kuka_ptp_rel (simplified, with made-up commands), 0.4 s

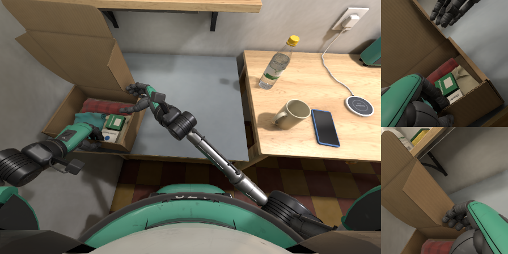R joints 12 4 -47 106 5 -28 82, 423 207 167, 6 96 -26, 100 -6 0, 70, tips 15 4 125, 21 89 126, 4 89 125, -12 90 122, -27 92 108. L joints 112 125 -145 140 25 -30 34, 315 321 68, 15 -2 -99, -98 16 -15, 0, tips 15 -37 124, 21 -49 124, 5 -50 124, -13 -50 122, -28 -51 109. Torso joints 234. Base. Head 0 55. Camera 126 0 545, 46 0 -89, 0 -100 0

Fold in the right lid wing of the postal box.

R: PTP_REL {A1 0.43, A2 2.06, A3 -0.10, A4 1.07, A5 0.65, A6 0.20, A7 1.11}
R: GRIP(70.0)
L: PTP_REL {A1 0.06, A2 0.00, A3 -0.16, A4 -0.10, A5 -0.09, A6 0.07, A7 0.01}
L: SET_ring({ring_x -0.6, ring_y -1.1, ring_z 0.3})
